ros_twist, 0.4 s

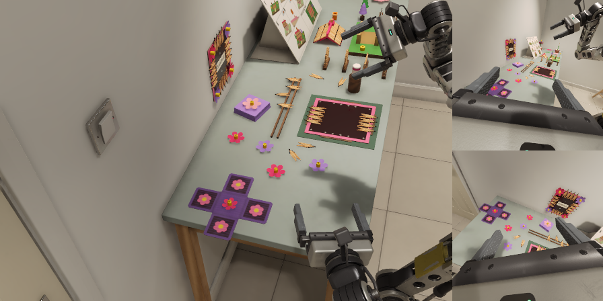R 340 -338 355, 87 6 -50, 29 -87 39, 110. L 370 101 274, 28 -96 -7, -95 -27 -14, 110. Base. Camera 382 715 1056, 20 -68 -70, -98 -21 -8

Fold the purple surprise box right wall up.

right_twist: {linear: {x: 0.055, y: 0.058, z: -0.106}, angular: {x: -0.10, y: 0.41, z: 0.49}}
right_gripper: {position: 0.096}
left_twist: {linear: {x: 0.066, y: -0.090, z: -0.084}, angular: {x: 0.20, y: 0.61, z: 0.20}}
left_gripper: {position: 0.096}
cmd_vel: {linear: {x: 0.001, y: 0.000}, angular: {z: 0.000}}
